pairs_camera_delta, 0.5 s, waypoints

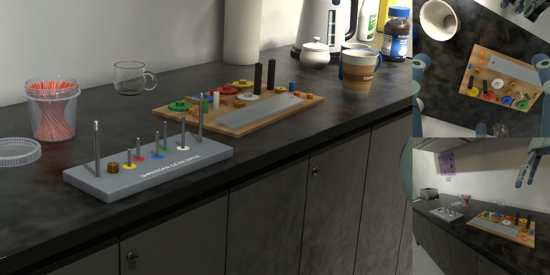R 268 -332 1475, -3 94 34, -74 21 -64, 142, tips 0 -82 147, 71 41 147, -71 41 147. Base. Camera 447, 3 -94 -34

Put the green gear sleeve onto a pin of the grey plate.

position x=+1 y=+0 z=+0 rotation rx=+0.0 ry=+0.0 rz=+0.1 | base forward=+10 left=+15 turn_left=+0.0
